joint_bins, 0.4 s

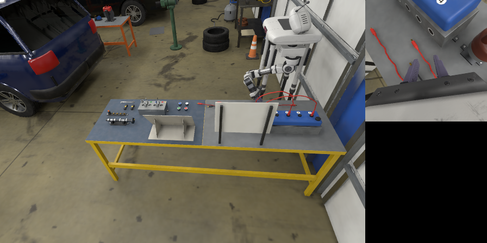R joints 110 66 -73 110 -73 93 -61, 562 -279 142, 35 55 -76, 87 -48 5, 38. Torso joints 639. Base. Camera 2075 -694 1356, -70 -16 -69, -13 99 -10

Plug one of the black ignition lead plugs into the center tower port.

132 135 109 130 135 151 83 87 128 128 128 128
